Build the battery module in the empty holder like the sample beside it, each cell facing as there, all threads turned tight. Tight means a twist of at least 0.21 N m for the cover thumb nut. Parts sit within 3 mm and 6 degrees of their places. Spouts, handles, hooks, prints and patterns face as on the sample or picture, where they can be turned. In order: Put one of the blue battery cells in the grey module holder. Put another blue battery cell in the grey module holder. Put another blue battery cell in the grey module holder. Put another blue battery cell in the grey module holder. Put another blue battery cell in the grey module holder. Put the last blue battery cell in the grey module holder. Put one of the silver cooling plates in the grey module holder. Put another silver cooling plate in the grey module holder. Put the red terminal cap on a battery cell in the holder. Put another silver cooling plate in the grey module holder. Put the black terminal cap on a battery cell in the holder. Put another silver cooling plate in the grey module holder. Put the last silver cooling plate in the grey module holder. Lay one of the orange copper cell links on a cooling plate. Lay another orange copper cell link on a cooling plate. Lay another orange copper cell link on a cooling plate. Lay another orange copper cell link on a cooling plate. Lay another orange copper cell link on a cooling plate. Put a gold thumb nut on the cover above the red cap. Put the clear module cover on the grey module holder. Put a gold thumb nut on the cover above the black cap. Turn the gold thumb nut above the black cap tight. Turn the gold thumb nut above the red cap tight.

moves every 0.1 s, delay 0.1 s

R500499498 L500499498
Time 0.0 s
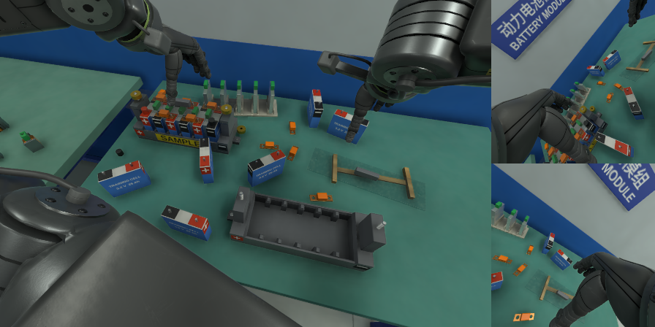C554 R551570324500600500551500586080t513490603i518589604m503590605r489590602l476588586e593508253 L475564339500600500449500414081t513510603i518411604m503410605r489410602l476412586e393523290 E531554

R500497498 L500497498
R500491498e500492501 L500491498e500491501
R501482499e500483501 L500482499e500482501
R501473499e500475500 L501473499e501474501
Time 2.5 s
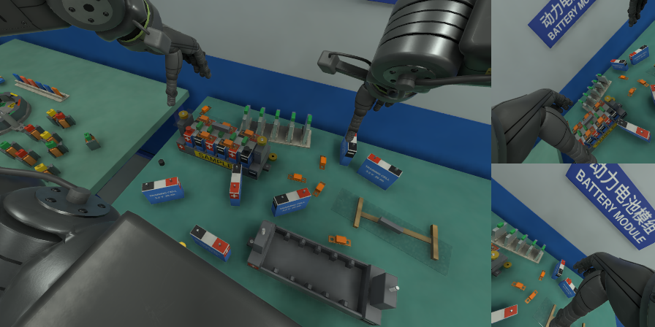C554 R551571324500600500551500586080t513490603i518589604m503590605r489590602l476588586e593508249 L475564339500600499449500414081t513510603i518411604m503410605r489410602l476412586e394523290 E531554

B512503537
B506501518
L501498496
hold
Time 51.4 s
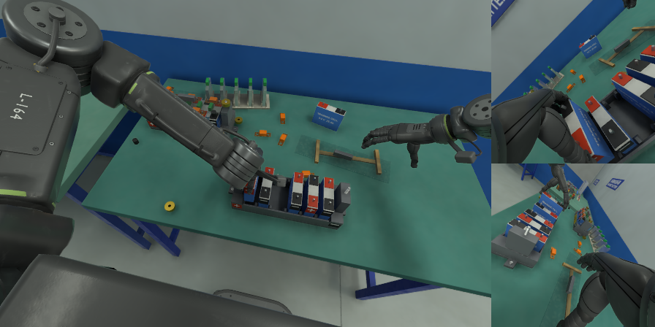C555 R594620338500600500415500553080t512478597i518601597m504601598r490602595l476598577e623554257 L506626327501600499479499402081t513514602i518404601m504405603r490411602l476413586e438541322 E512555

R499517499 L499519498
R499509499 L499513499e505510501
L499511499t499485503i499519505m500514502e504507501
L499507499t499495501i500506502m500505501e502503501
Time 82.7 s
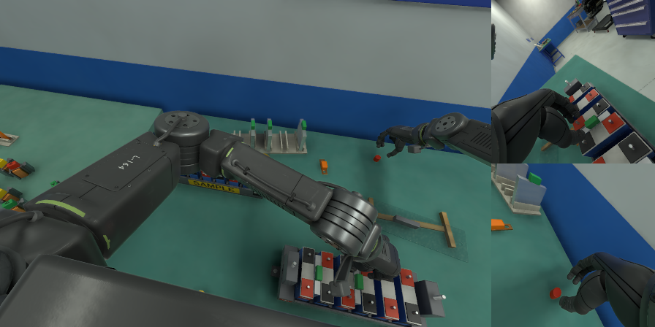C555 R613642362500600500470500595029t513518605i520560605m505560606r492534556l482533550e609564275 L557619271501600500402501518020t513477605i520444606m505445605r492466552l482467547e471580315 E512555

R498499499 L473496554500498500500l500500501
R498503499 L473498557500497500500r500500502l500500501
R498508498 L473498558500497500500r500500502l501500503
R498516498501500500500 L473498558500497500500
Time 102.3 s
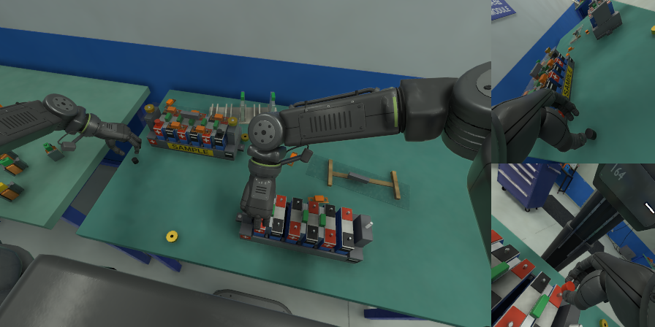C555 R511622297500600500479500402009t513528604i520551605m505550605r491536547l482535543e576547298 L409641358500600500405500470029t512482604i520440605m505440605r492467555l482467550e387565286 E512555

hold
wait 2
R502500499 L502499499
hold
R502500499 L502498499
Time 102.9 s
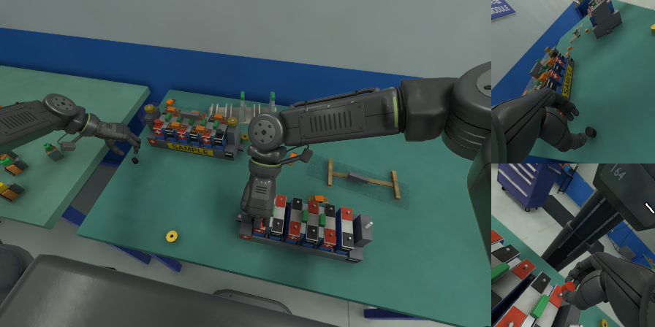C555 R511622297500600500479500402009t513528604i520551605m505550605r491536547l482535543e576547298 L409641358500600500405500470029t512482604i520440605m505440605r492467555l482467550e387565286 E512555

hold
hold
hold
R500502501499500500500
R499504504498500499500
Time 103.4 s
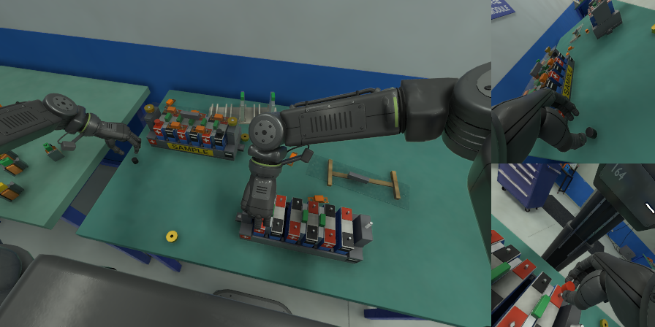C555 R511622297500600500479500402009t513528604i520551605m505549605r491536547l482535543e576547298 L409640358500600500405500470029t512482604i520440605m505440605r492467555l482467550e387565287 E512555

R499507503498500499500
R499508501
R500510499
R501510499
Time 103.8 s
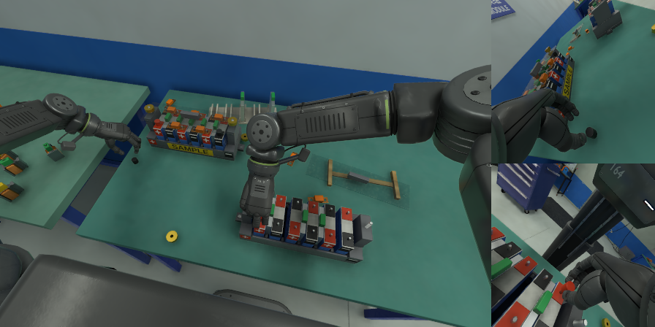C555 R510624298501600498479498402009t513528604i520551605m505549605r491536547l482535543e574549299 L409640358500600500405500470029t512482604i520440605m505440605r492467555l482467550e387565286 E512555

R501510499
R501509499t502509497i499494498m500496498 L501500499
R501507499500500500500t501503499i500498499m500499499 L501504499
Rt500499500i500501500m500501500 L501510499
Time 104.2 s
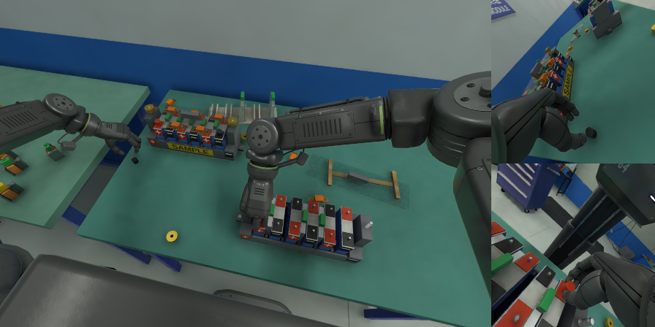C555 R510627299501600498479498402009t513528604i520550605m505550605r491536547l482535543e573551299 L409640358500600500405500470029t512482604i520440605m505440605r492467555l482467550e387565287 E512555

R502498499t500499500i500502500e500497500 L500518500
R502492498501500501500t500498500i500502500m500502500e500491500 L500524500500499500500
R502487498t500498500i500502500m500502500e503489499 L500523500
R502485497502500501500t499502500i499499500m501500500r500498508l501498507 L501518499t500497500i500503500m500503500
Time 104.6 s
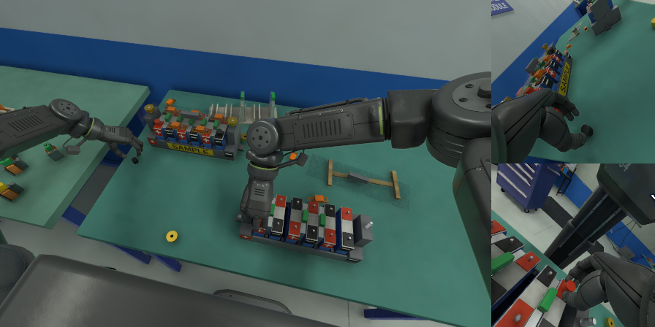C555 R511627298501600498479498402013t513526604i521553605m505552605r491536547l482535543e574551299 L409646358500600500405500470029t512482604i520440605m505440605r492467555l482467550e389568288 E512555

R501488497t500504500i499499500m501500500 L501510498t500495500i500505500m500505500
R501493498i499500500 Li500505500m500505500
Rt500503500m500501500l500500502 L501501499t500496500i500505500m500505500
Rt500503499i500497499m499497499 Lt500496500i500505500m500505500
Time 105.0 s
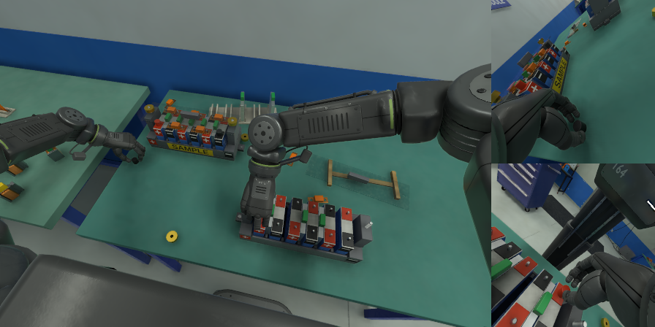C555 R511623298500600500479500402011t513529604i520553605m506553605r491534555l482533550e575548298 L409651358500600500405500469021t512478604i520444605m505444605r492467555l482467550e390571290 E512555

R501499499t500500501i500498500m499498500 Li500505500m500505500
Rt500501500i500496500m500495500 Lt500496500i500506500m500505500
R501502498t500499500i500501500m501500500 Lt500501500i500506500m500501500
R501506498t500507498i500497499m500497499r500500499l500500499 L500498498t500495499i499502499m500502499
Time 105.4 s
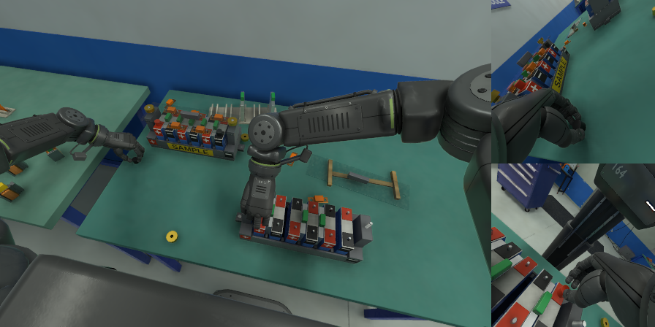C555 R511623298500600500479500402008t513530604i520551605m505550605r491534555l482533550e575548298 L409652358500600500405500469014t513475605i520449606m505449606r492467555l482467550e391571290 E512555

R500510499t499500500i500499500m500499500r501500500l501500500 L500493498t501489497i499503498m500504498r500499498l500500498
R500511499t500504499i500497500m499497500l500500499 L501485498t502486496i499503498m500505498r500500497l501500498
R501512499t501504499m500498500r500500498l500500498 L507472496501502500500t501490497m500504498
R501512498i500498499l500500498 L515463493500505500500r500500498l501500498
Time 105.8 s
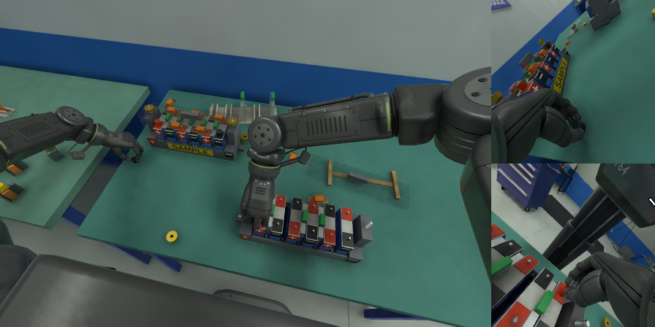C555 R511625298500600500479500402002t512532604i520549605m505546604r492534555l482533550e575549299 L408650358500600500405500469012t513474604i520450605m505450606r492466553l482467548e390570289 E512555

R501511498t500505498i499498499l501500498 L529464486500509500500r500500498
R501510498t501506498i499497499m500500501r500500498l501501498 L541471480500513500500t501490497i499505498m499505497r500500498l500500498
R501505498t501508498r500500498 L551478476500517500500t501488497i499506498m499506498r500500498l500500498
R502497499t501509498i500497499m500499501r500500498l500500498e499498499 L557481474500519500500t501488496m499506497r500500498
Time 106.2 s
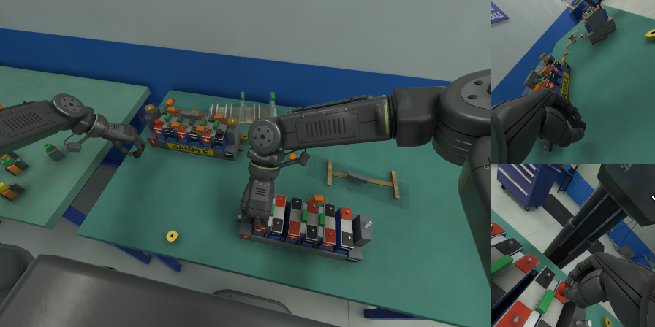C555 R511626299500600501479500402001t513533603i519548605m505544602r492534553l482533547e574550299 L417639355500600500403500478012t513474604i520450605m505450605r492467551l482467546e386564286 E512555

R505484501499502500500e506489498 L559483473499520500500r500499498l500499498e501494503
R511471504499505500500t501509497i499496499m500499500r500500498l500500499e513481495 L560482472500520499500e504495508
R522470510500510500500t500501499i500501500m500503500r500501500 L560482471500519499500r500499499
R533480515500515500500t500491501i500507501m500508501r500500503l500500501 L561482470500519499500
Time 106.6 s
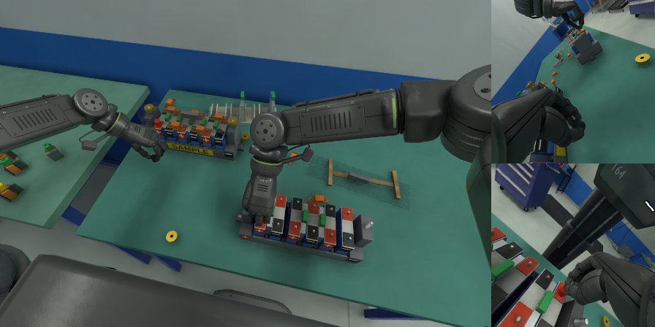C555 R512621299500600500477500403000t513538602i519546604m505544604r492534550l482533545e577547298 L436632345499600501400499500011t513473604i520450605m504450605r492466549l482466544e385561285 E512555

R540491520500519500500t499484502i501510501m500512501l500499505 L561483470499519500500
R544497524500521500500i500509501m500510501e537498482 L560483472499520500500r500499499l500499499
R545499525500522500500r500500502e533498482 L560483472499520500500
R545499524500522500500i500502500r500500502 L559483472500520499500e523502528
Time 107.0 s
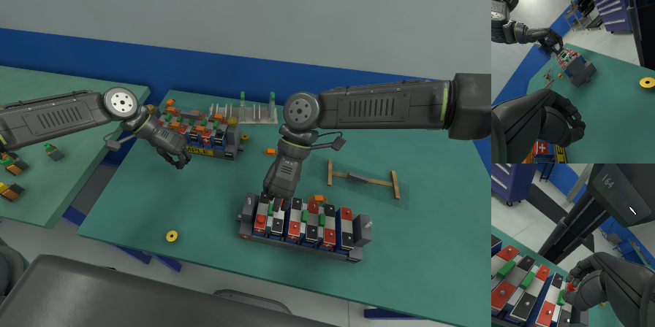C555 R524617306499600500457500410017t513525604i520555605m505555605r492534553l482532549e589544293 L457626336499600501403499523011t513473604i520450605m504450605r492465548l482466544e388562290 E512555

R544498524500522500500 L559483471500519499500e526500530
R545498524500522499500 L558483471500519499500
R545498524500522499500 L559483471500519500500
R545498524500522499500 L559483472500519500500
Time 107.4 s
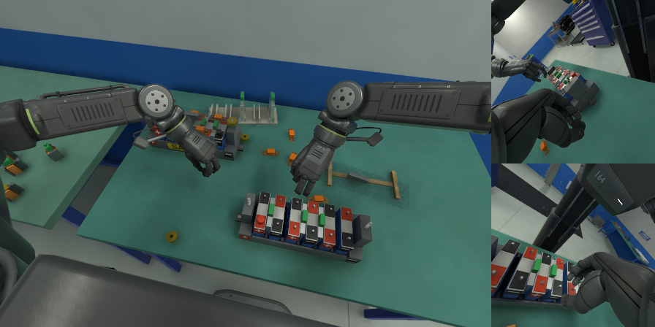C555 R539616315499600499435499424022t512522604i520557605m505557605r492534555l482532550e599544286 L477621326500600501411499546011t513473604i520450605m504450605r492465547l482465543e397562300 E512555

R544499524501522500500 L559484472500519500500
R544499524501522500500e515502487 L558485472499519500500e550501532
R544499524500522500500 L557490472499519500500e555499530
R544498524500521499500 L557495471500519499500t500488496i498507497m501505498r499499499
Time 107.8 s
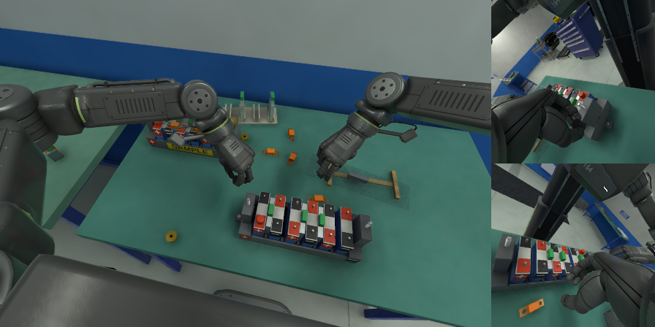C555 R555616324499600500417499444022t512522604i520557605m505557605r492534555l482532550e607545280 L498615317499600501424499565011t513473604i520450605m504450605r492465547l482465543e412563312 E512555

R544498524500521499500 L558500471500519499500
R544498524501522499500 L559501471500519499500
R544498524501522500500 L560502471500520500500e572506512
R543498523501522500500 L560502471500520499500e574505506
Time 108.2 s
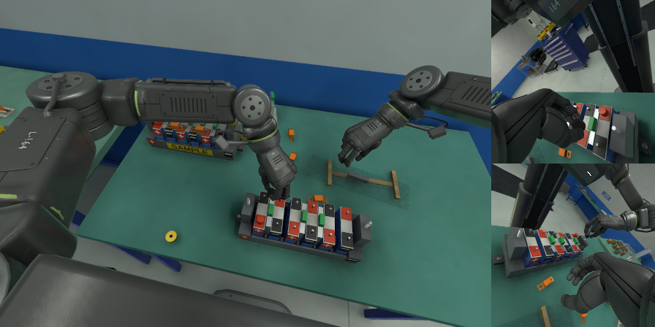C555 R570615333499600499405499468022t512522604i520557605m505557605r492534555l482532550e610546276 L518614307499600500441499581011t512474604i520451605m506450605r491464547l482465543e434564320 E512555

R540498522500520500500 L560502470500520499500e575497501
R536499520500518499500 L559502470500519499500e576494495
R526498515500514499500 L558502471501519499500e575490489
R517498510501510499500 L556503473501518499500i499506498e573495482
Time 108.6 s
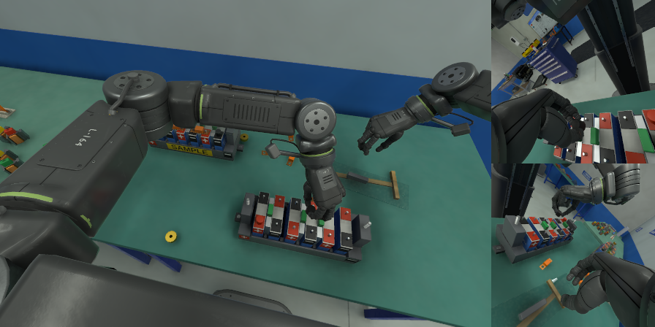C555 R585615341499600499400499493022t512522604i520557605m505557605r492534555l482532550e610549276 L539615297499600500463500593011t512474604i520451605m506450605r491464547l482465543e460564322 E512555

R508498505 L548508476500516499500e564501478
L538514481500513500500e552509476
L523518488500509499500
L511517494
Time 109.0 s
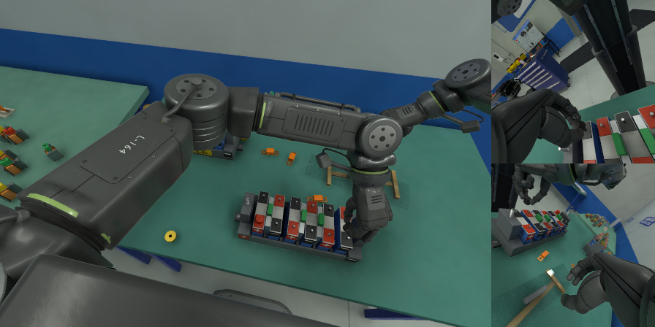C555 R589614344499600500400499501022t512522604i520557605m505557605r492534555l482532550e610549276 L557617289499600500482500598011t512473604i520451605m506450605r491464547l482465543e483563315 E512555

L502512498
hold
hold
hold
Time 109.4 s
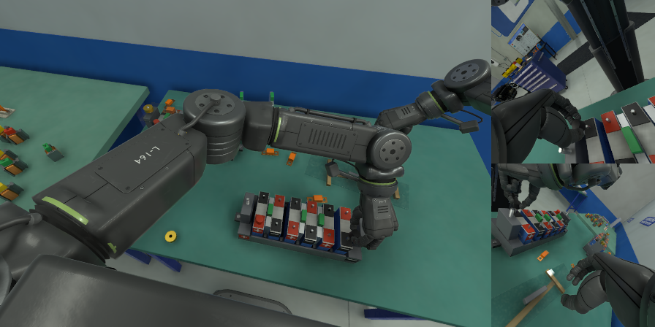C555 R589615344499600500400499501022t512522604i520557605m505557605r492534555l482532550e610549276 L560622287500600500486500599011t512473604i520451605m506450605r491464547l482465543e487567312 E512555

hold
Lt502488496m499506498
R497499498 L497500500
L496500500
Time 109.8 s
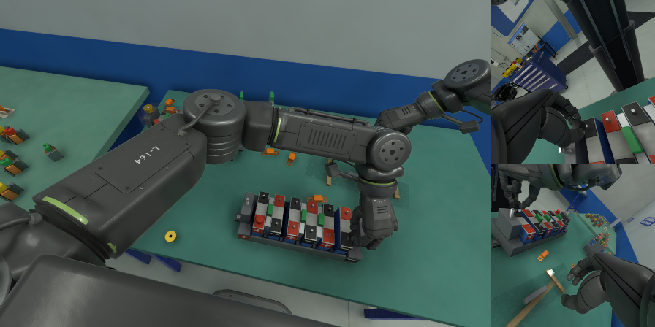C555 R589615344499600500400499501022t512522604i520557605m505557605r492534555l482532550e610549276 L560623288500600500486500599011t512473604i520451605m506450605r491464547l482465543e487567312 E512555

R497499499
hold
R498499499
hold
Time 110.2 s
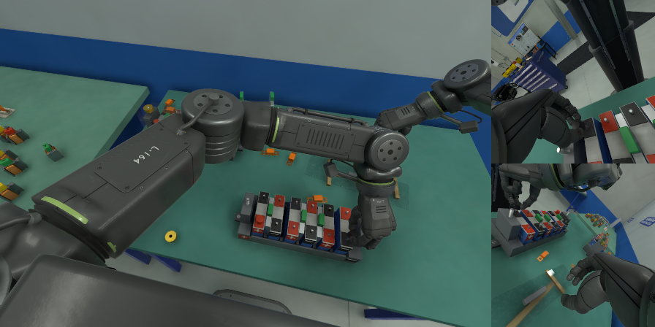C555 R589615344499600500400499501022t512522604i520557605m505557605r492534555l482532550e610549276 L560623288500600500486500599011t512473604i520450605m505450605r491464547l482465543e487567312 E512555

hold
L497499499501500498500
L496499498502500496500
L496500497502500494500
L496500497501500494500
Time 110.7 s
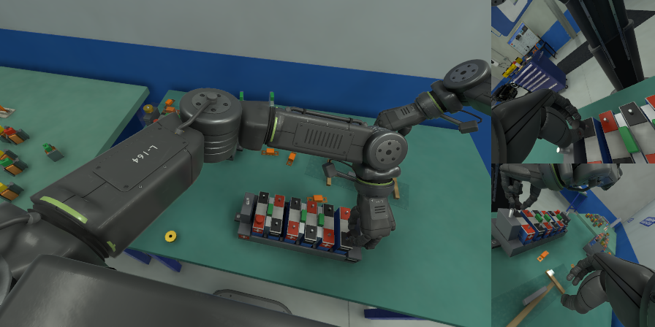C555 R589615344499600500400499501022t512522604i520557605m505557605r492534555l482532550e610549276 L559623288502600501486499599011t512473604i520450605m505450605r491464547l482465543e485567313 E512555

L497503498501500495500
L497506499
L498509499
L499510499
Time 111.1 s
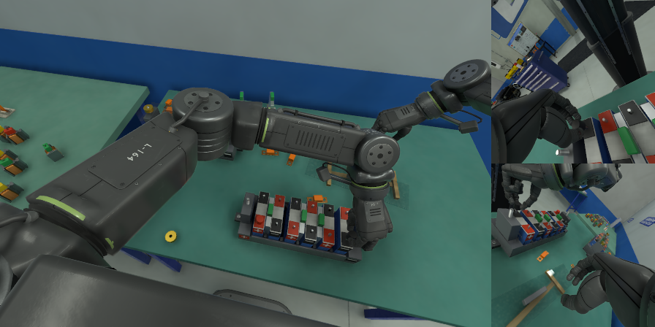C555 R589615344499600500400499501022t512522604i520557605m505557605r492534555l482532550e610549276 L559624287508600503486498599011t512473604i520450605m505450605r491464547l482465543e483568314 E512555

L499510499
L499508499t501491498i499504499m500504498
L498507500t500497500i500501500m500502500
L498504500500500501500t500501500i500499500m500499500
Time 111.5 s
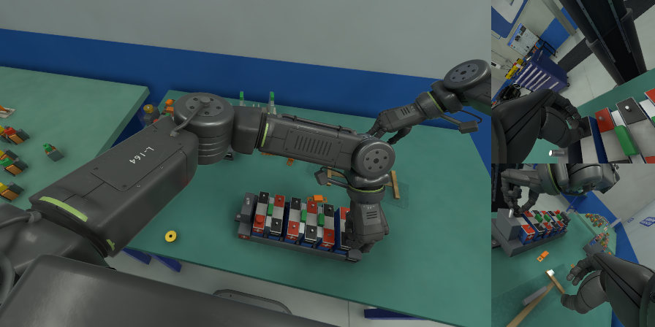C555 R589615344499600500400499501022t512522604i520557605m505557605r492534555l482532550e610549276 L559627287508600503486499599010t512473604i520451605m505450605r491464547l482465543e483570314 E512555

L499499500499500503500t500502500i500498500m500499500
L500492500499500504500t500502500i500498500m500498500
L500486500498500505500t500503500i500498500m500498500
L500485499498500506500t500498500i500502500m500501499r500502509l501502507
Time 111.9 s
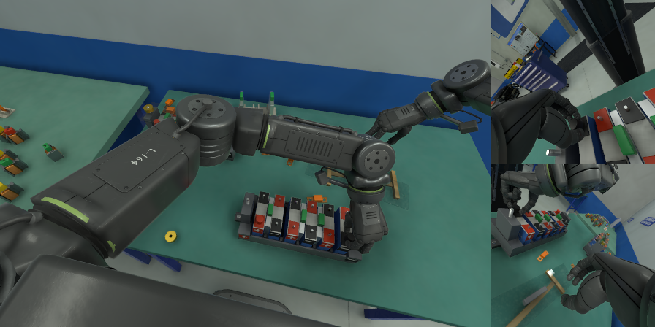C555 R589615344499600500400499501022t512522604i520557605m505557605r492534555l482532550e610549276 L559627287505600502486499599015t512475604i520448605m505447606r491464547l482465543e484570313 E512555

L499488499t500496500i500500501
Li500499500m500501500
Lt500496500r500500502l500500502
Lt500498500i500501499
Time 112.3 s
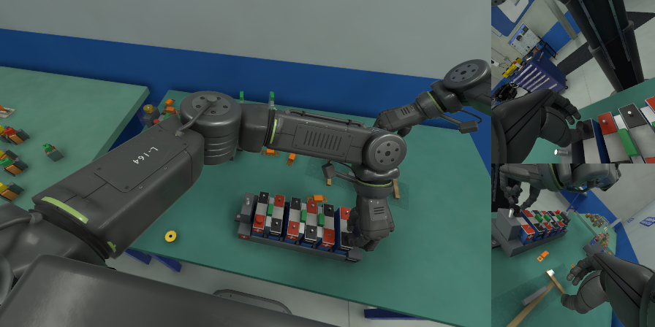C555 R589615344499600500400499501022t512522604i520557605m505557605r492534555l482532550e610549276 L559623287500600500486500599013t512473604i520448606m505448605r491466555l482467549e486568312 E512555

Lt501497499i500504499m500502499
Lt500499500i500501500m500502500
L499502499t500499501i500503501m500504500
L499505499t500499500i500499500m500501500
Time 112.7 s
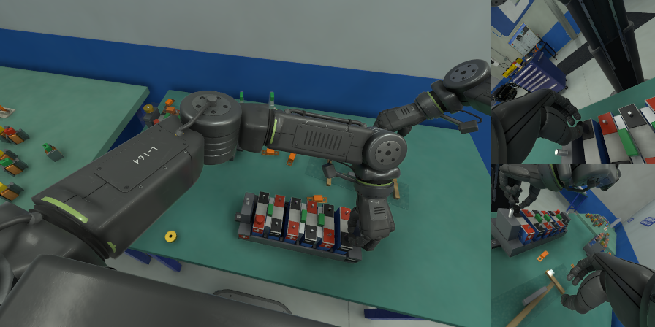C555 R589615344499600500400499501022t512522604i520557605m505557605r492534555l482532550e610549276 L559623287500600500486500599008t513470604i520449605m505449605r491466555l482467550e486568312 E512555

L499509499t501492498i499504499m500504499r500500498l500500498
L498511499t500499500i500501500m500501500r501500500l501500500
L498513500t500495499i500504500m500502500
L498513500t501492497i499505498m500503498r500500498l500500498
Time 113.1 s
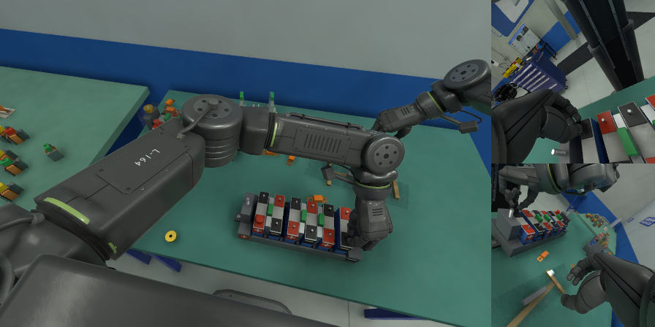C555 R589615344499600500400499501022t512522604i520557605m505557605r492534555l482532550e610549276 L559625287500600500486500599003t512467604i520451605m505453604r492466555l482467549e486569312 E512555

Lt502488496i499506498m500503499l500500498
Lt501491497i499504499
L499503499t502491497r500500498l501500498
L499494500i499505498r500500498
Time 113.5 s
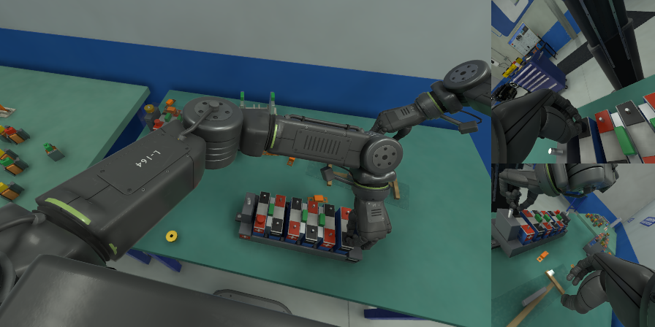C555 R589615344500600500400500501022t512522604i520557605m505557605r492534555l482532550e611550276 L560626288500600500486500599000t512466603i520452605m505457602r492466552l482467548e487570312 E512555

L494481504500498500500t501493497i499504498m500499501r500500498l501500498
L487469510500494500500t501494498m500499501l500500499
L474470522500489500500t500501500i500499500m500497501e467482519
L463481533500484500500t500510502i501493501m500492502r500500503l500500501e455477522
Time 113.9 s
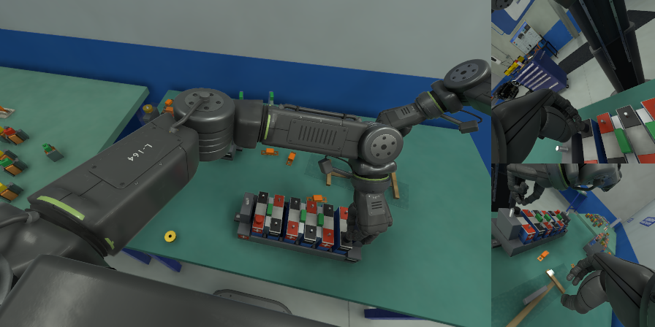C555 R589615344499600500400499501022t512522604i520557605m505557605r492534555l482532550e609549276 L556619290500600500482500598000t513463602i519455604m505455603r492466550l483467546e483567314 E512555

L455492542500481500500t500515502i501489501m501489501r500500504l500499503e445480521
L452496546500479500500t500514502m500490501e441485517
L451498547500478500500l500500503
R498499499 L451498547500477500500r500500502
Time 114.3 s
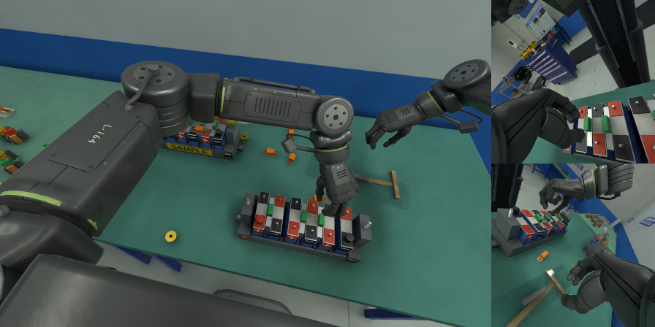C555 R589615344499600500400499501022t512522604i520557605m505557605r492534555l482532550e610549276 L542616304500600500460500592020t513477604i520444605m505444605r492466554l482466548e465561321 E512555

R492499500 L450498546500477500500t500501500
R484500502 L450498547500478500500e447496499
R469501505 L449498547500478501500e448496495
R455502508 L450498548500478501500e452500492
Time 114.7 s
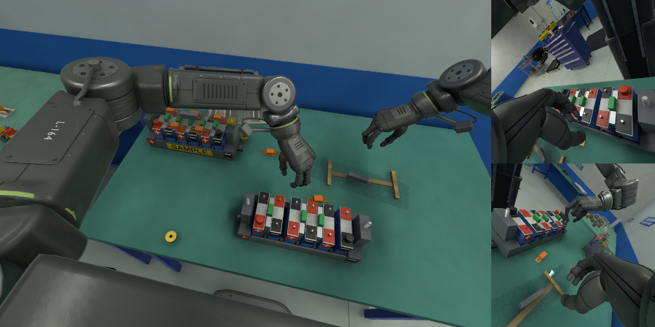C555 R586615345499600500400499501022t512522604i520557605m505557605r492534555l482532550e610549276 L525616321501600500437500577023t513478604i520443605m505443605r492466556l482467550e444560322 E512555

R443503510e483505517 L450498547500478501500e456503490
R436504512e479511520 L450498547500478500500e460501489
R434504513500500500500 L450498547500477500500e465499489
R433503513 L451498547501477500500e469498489
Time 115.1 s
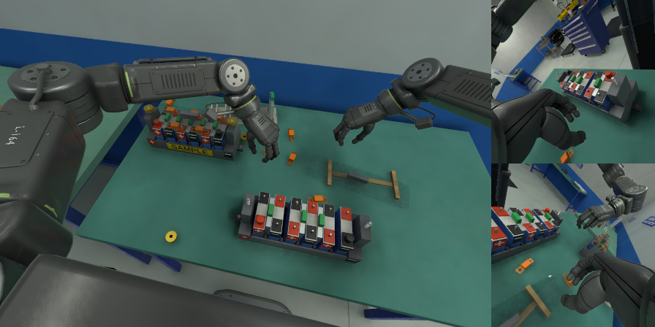C555 R567616349500600500400500501022t512522604i520557605m505557605r492534555l482532550e605550281 L508615338500600500418500557023t513478604i520443605m505443605r492466556l482467550e428559319 E512555

R433503513 L451498547501478500500e473498489
R433504512 L451498547501478500500e480498492
R434504512 L451497547500478500500
R435504512 L452498546500477501500
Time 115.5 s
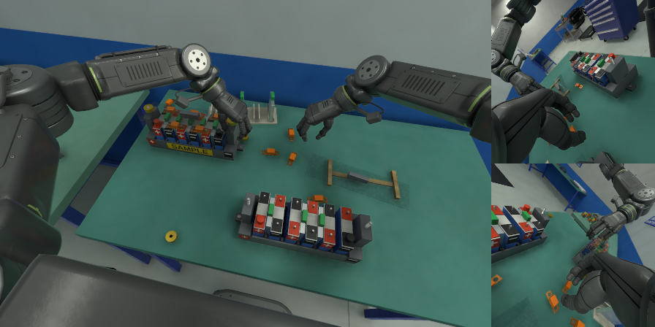C555 R544618354500600500400500501022t512522604i520557605m505557605r492534555l482532550e595552289 L491614355501600500406501533023t513478604i520443605m505443605r492466556l482467550e417558315 E512555

R438504512500500500500 L454498544501478501500
R443503511 L458498540501480501500
R456502508 L468498531501485500500
R470501504 L479499520501490500500
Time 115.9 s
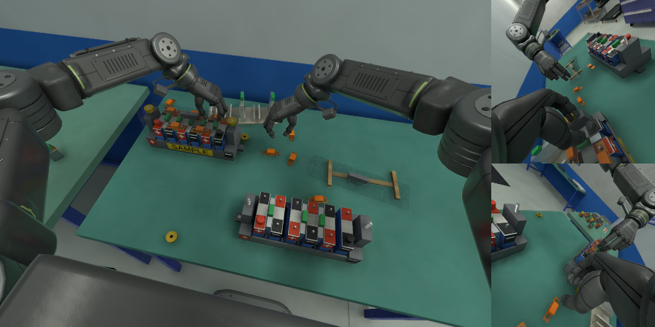C555 R523619358500600499400500501022t512522604i520557605m505557605r492534555l482532550e580555296 L475614370500600500400500508023t513478604i520443605m505443605r492466556l482467550e413559313 E512555

R486500501 L490499510
R495499499 L497499503500498501500
hold
hold
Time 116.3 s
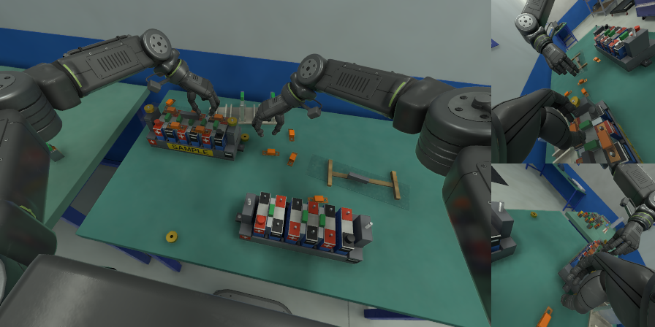C555 R517620359500600499400500501022t512522604i520557605m505557605r492534555l482532550e573556298 L471614375500600500400500501023t513478604i520443605m505443605r492466556l482467550e413559313 E512555

hold
hold
hold
R502499498 L502499498
R504500498 L503498497
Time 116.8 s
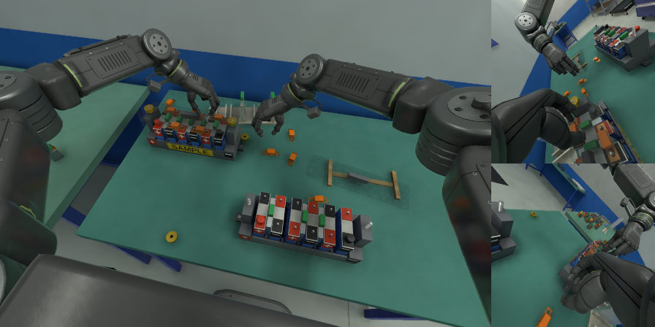C555 R517620359500600500400500501022t512522604i520557605m505557605r492534555l482532550e573556298 L471614374500600500400500501023t513478604i520443605m505443605r492466556l482467550e413559313 E512555

hold
L502499498
R501499498
hold
L501499498
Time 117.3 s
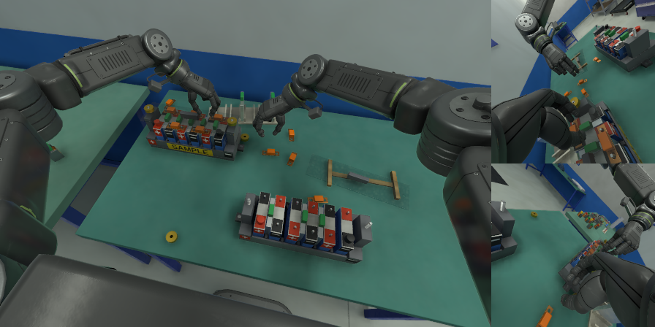C555 R517620359500600500400500501022t512522604i520557605m505557605r492534555l482532550e574556298 L471614374500600500400500501023t513478604i520443605m505443605r492466556l482467550e413559313 E512555

B501501500
B507504500
B516509500
B525515500
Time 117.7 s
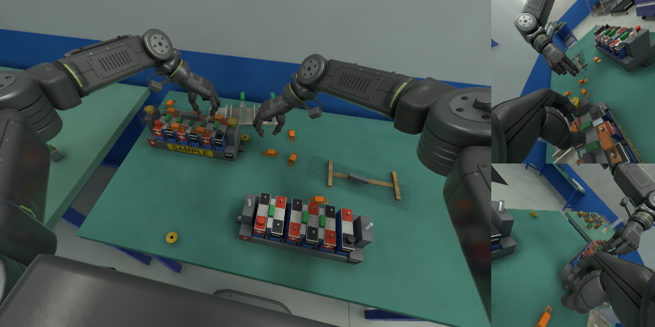C555 R517619360500600500400500501022t512522604i520557605m505557605r492534555l482532550e574556299 L471614375500600500400500501023t513478604i520443605m505443605r492466556l482467550e413559313 E512555

B533520500
B541524500
B546526500
B549528500
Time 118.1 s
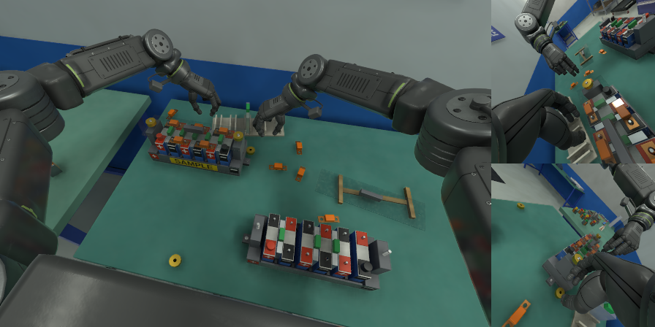C555 R517620360500600499400500501022t512522604i520557605m505557605r492534555l482532550e574557296 L471614375500600500400500501023t513478604i520443605m505443605r492466556l482467550e415560311 E512555

B550529501
B549528501
B545526500
B540523500
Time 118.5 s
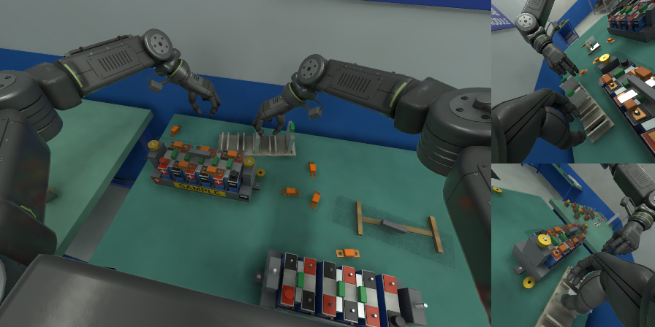C555 R517620359500600499400500501022t512522604i520557605m505557605r492534555l482532550e575556295 L471614374500600500400500501023t513478604i520443605m505443605r492466556l482467550e414559310 E512555

B533519500
L502497496501500500500 B524514500
B514509500
hold
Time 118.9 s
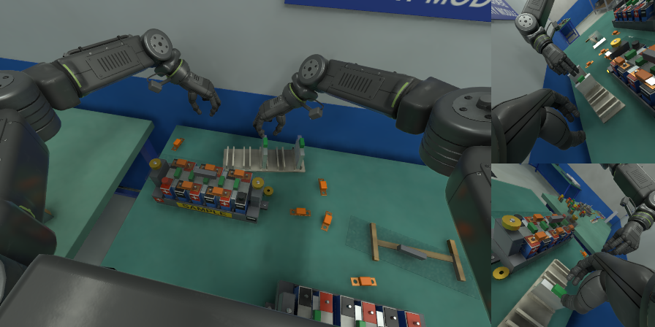C556 R518620358500600499400500501022t512522604i520557605m505557605r492534555l482532550e575556296 L472614373500600500400500501023t513478604i520443605m505443605r492466556l482467550e413559310 E512555

L501498496
hold
hold
hold
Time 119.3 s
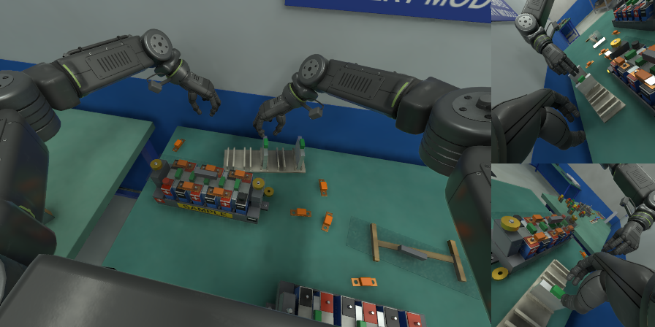C555 R518619359500600500400500501022t512522604i520557605m505557605r492534555l482532550e574556299 L471614374500600501400500501023t513478604i520443605m505443605r492466556l482467550e412559313 E512555

hold
hold
hold
hold
